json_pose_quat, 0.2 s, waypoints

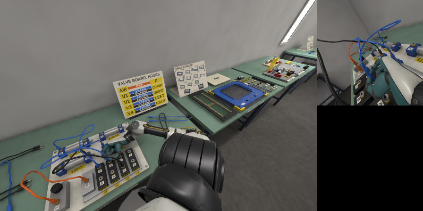R 367 -178 82, -18 92 -34, 98 20 1, 1, tips 18 35 106, 19 57 108, 6 45 62, -10 43 55, -22 42 51. Base. Head -64 40. Camera 30 -80 662, 32 -69 -65, -90 -43 1
{"arm": {"position": [0.367, -0.178, 0.082], "rotation": [0.442, -0.517, -0.635, -0.366], "gripper": 0.001, "thumb": [0.018, 0.035, 0.106], "index": [0.019, 0.057, 0.108], "middle": [0.006, 0.045, 0.062], "ring": [-0.010, 0.043, 0.055], "little": [-0.022, 0.042, 0.051]}, "base": [0.000, 0.000, 0.000], "head": [-1.125, 0.706]}

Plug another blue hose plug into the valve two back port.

{"arm": {"position": [0.367, -0.184, 0.079], "rotation": [0.442, -0.520, -0.634, -0.364], "gripper": 0.000, "thumb": [0.020, 0.054, 0.095], "index": [0.023, 0.036, 0.092], "middle": [0.006, 0.044, 0.063], "little": [-0.022, 0.042, 0.050]}}
